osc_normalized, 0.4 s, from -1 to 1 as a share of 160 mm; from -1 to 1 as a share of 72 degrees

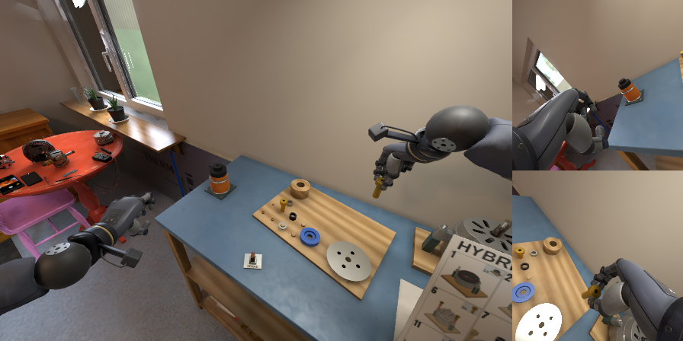R 504 -376 280, 0 0 -100, 94 -34 0, 19, tips 15 28 124, 24 63 126, 5 62 125, -10 43 56, -22 42 51. L 539 242 177, 56 -12 -82, -80 18 -57, 16, tips 17 -25 106, 17 -68 108, 6 -44 74, -10 -40 66, -22 -39 60. Base. Camera 137 -9 618, 79 -8 -60, -10 -99 0

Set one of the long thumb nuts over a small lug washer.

[-0.286, -0.499, 0.056, 0.002, 0.002, 0.026, 0.91, 0.000, 0.000, 0.000, 0.000, 0.000, 0.000, 0.000, 0.000, 0.000, 0.000, 0.000, 0.000, 0.000, 0.000, 0.000, 0.000, 0.000, 0.000, 0.000, 0.000, 0.000, 0.67, 0.000, 0.000, 0.000, 0.000, 0.000, 0.000, 0.000, 0.000, 0.000, 0.000, 0.000, 0.000, 0.000, 0.000, 0.000, 0.000, 0.000, 0.000]
